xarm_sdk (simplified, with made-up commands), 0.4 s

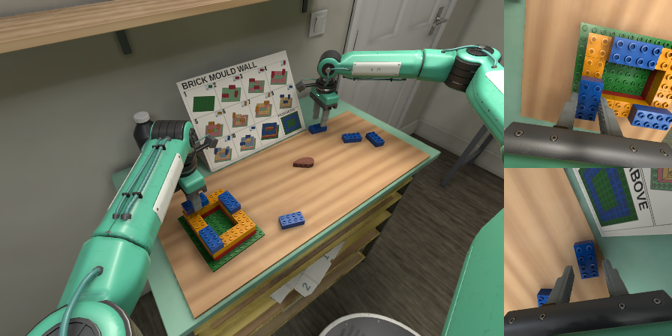R 650 -445 58, 0 1 -100, 87 -49 0, 44. L 689 125 84, 0 0 -100, -98 18 0, 30. Camera 287 315 600, 50 -52 -70, -74 -67 -4
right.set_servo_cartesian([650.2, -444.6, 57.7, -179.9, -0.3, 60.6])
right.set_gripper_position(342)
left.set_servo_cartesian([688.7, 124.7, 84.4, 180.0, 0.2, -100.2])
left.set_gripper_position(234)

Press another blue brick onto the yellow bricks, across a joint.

right.set_servo_cartesian([650.8, -442.5, 58.4, -179.9, -0.3, 60.6])
left.set_servo_cartesian([688.4, 126.3, 83.6, 180.0, 0.2, -100.1])
left.set_gripper_position(157)
